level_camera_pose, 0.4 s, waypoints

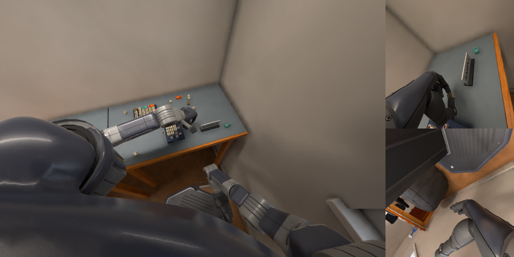R 167 781 -49, 34 -27 -90, 12 96 -24, 96, tips 15 -12 123, 21 106 124, 4 106 125, -13 107 122, -28 104 102. L -10 591 383, 4 100 6, -58 7 -81, 5, tips 18 -32 107, 18 -59 109, 6 -44 66, -10 -41 59, -21 -41 53. Base. Camera 1437, 0 86 52, 100 0 0
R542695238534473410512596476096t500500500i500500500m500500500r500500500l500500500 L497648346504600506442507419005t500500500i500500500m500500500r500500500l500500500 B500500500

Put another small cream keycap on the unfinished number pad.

R542695238534474410511597476096 L481647333500600506507506400000t500497498i501506497m500500501l501500501
